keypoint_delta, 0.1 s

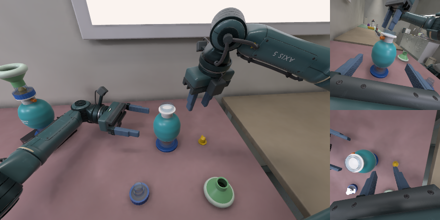R 95 252 371, -11 97 24, 91 0 41, 42. L -80 333 389, 98 7 -17, -17 -2 -99, 110. Base. Camera 431, 0 59 80, 100 0 0

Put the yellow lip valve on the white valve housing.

R534546502502500495501500497 L500500500 B500500500
